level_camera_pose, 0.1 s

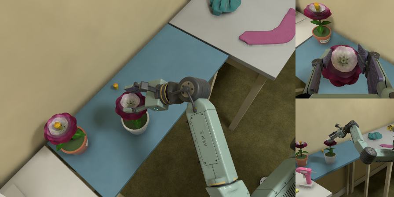R -113 704 385, -79 57 22, 15 -16 98, 60. Base. Camera 942, -7 87 48, 100 8 0
R472676346421557522515484598060 B500500500

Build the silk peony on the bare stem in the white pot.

R472677346421557522515484598073
